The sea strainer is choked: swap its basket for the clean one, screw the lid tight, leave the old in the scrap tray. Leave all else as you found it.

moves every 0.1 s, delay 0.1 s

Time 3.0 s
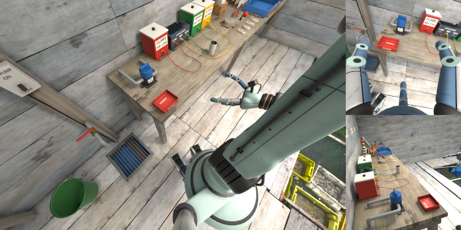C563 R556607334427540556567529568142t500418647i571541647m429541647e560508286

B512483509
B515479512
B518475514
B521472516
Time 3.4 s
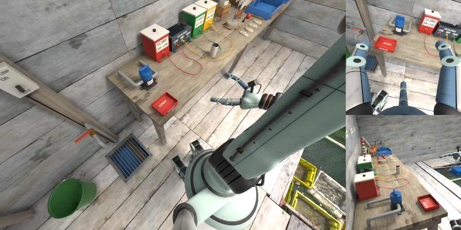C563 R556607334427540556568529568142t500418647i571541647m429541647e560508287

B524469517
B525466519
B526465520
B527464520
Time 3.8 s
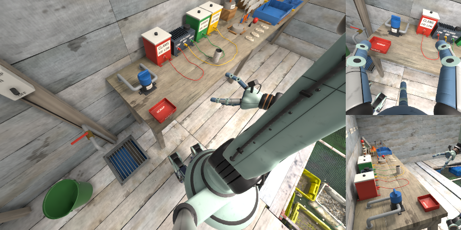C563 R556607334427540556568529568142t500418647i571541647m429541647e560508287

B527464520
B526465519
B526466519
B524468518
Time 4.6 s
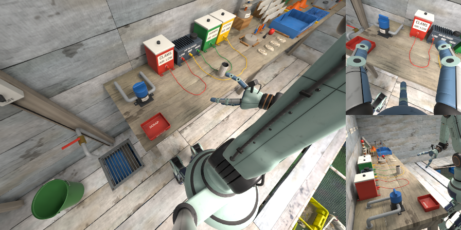C563 R556607334427540556567529568142t500418647i571541647m429541647e559508286

B510486507
B507491505
hold
hold
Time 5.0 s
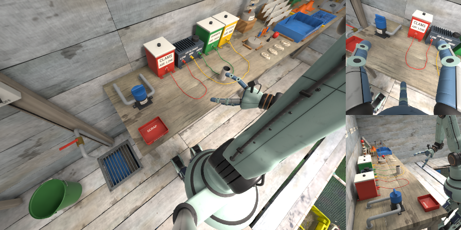C563 R556607334427540556567530568142t500418647i571541647m429541647e559508284

hold
hold
hold
hold
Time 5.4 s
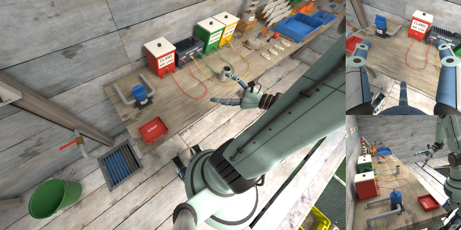C563 R556607334427540556567529568142t500418647i571541647m429541647e559508285

hold
R497499503501499497500t500509500i492495500m508495500
R494499508503498493500t500512500i490494500m510494500
R486497518506495485500t500511500i490495500m510495500
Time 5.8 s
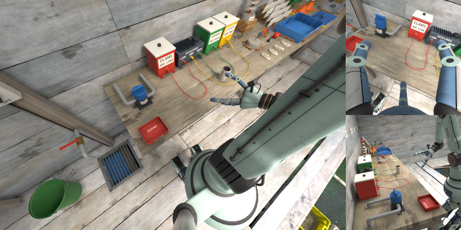C563 R555607335428541555568526569137t500423647i566538647m434538647e556507284

R478495528509492477500t500504500i500501500m500501500
R471495535511489472500t500503502i493496502m507496502
R467495537511487469500t500498500i497498500m503498500
R464493537510485468500t500501499i498499499m502499499
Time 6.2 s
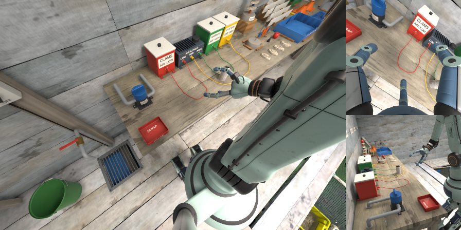C563 R545606348438558553560493579121t500431648i559535648m441535648e540505273

R462493534509484469500t500502498i500500498m500500498
R459495531508483471500t500506500i494496500m506496500
R457496528506483472500t500515501i481489501m519489501
R454497525505482473500t500499500i501501500m499501500
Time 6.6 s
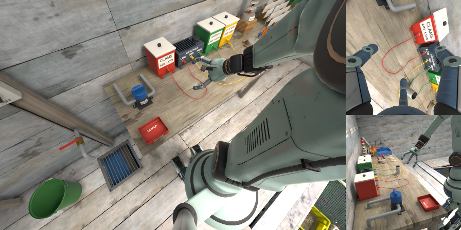C563 R527604362456576547528462588112t500435647i555532647m445532647e538504264

R451498521504481474500t500496499
R450500516501481477500m489506499
R449501512498480479500
R449503506496480482500
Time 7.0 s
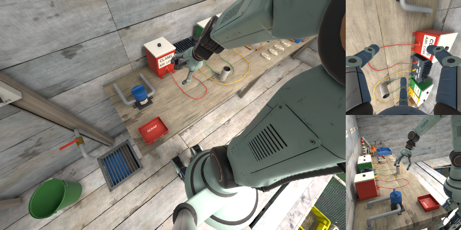C563 R505604369474588540486455588116t500433646i557533647m443533647e539505273

R449504500494480484500
R450506495492481486500i501500500
R450508492491481488500
R450509490491480490500
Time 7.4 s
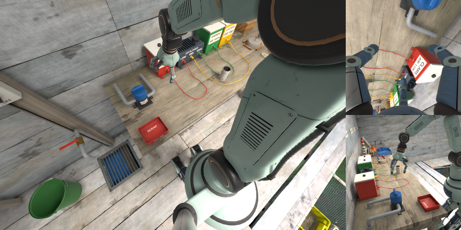C563 R483606367486596525451472582117t500433646i558534647m442533647e530509286

R451510488491481491500
R454510487491482492500
R457509487491483493500
R464508488492486495500
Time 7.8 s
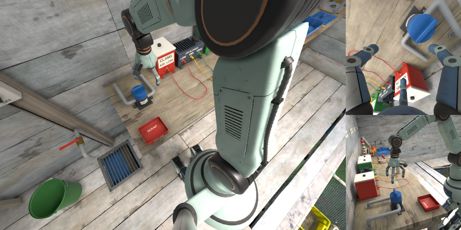C563 R462611361496600509426491567118t500433646i558534647m442533647e517517296

R473507491494489497500
R484504494496493498500
R492502497497497499500
R497501499
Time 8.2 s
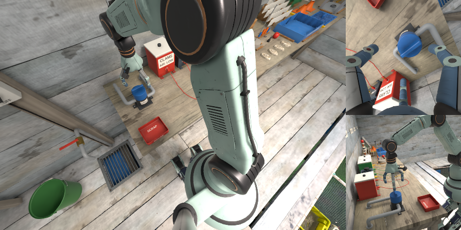C563 R452613357500600500417500556118t500433646i558534647m442533647e510522300

hold
hold
hold
R499504500t500512501i490494500m509495500
R497510499
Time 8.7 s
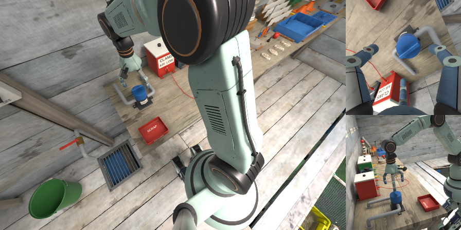C563 R451613357500600500417500556117t500434646i558533647m442533647e510522300

R493521498t500510500i490494500m509495500
R491531497t500505500i496498500m503498500
R492534497i496498500m504498500
R494531498t500497500i499500500m501500500
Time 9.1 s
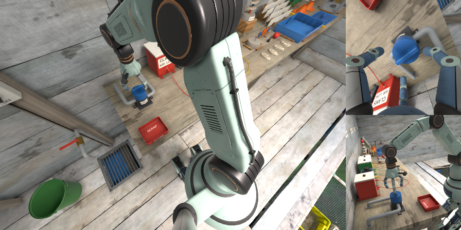C563 R448624356500600499417501556094t500446647i547527647m451528647e506526303

R497527499t500499500i490494499m510494499
R500524500t500501500i499499500m502498500
R500516500t500507499i491495499m508495499
R500509500t500503499i503502500m498501500
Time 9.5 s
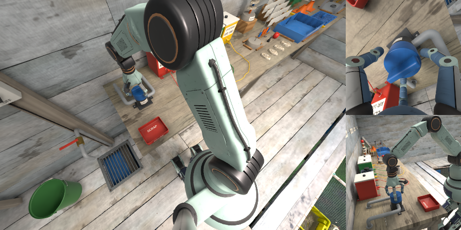C563 R447635355500600499417501556086t500446647i542524647m457525647e503530305

R500504500t500501500
hold
hold
Rm499501500
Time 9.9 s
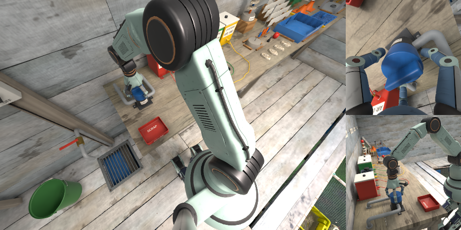C563 R447637355500600500417500556087t500448647i544526646m456525647e503530305

Rt500505500i496497500m505498500
Rm504498500
Rt500505500i496497500m504497500
Rt500505500i496498500m504497500
Rt500500499i496498500m504497500
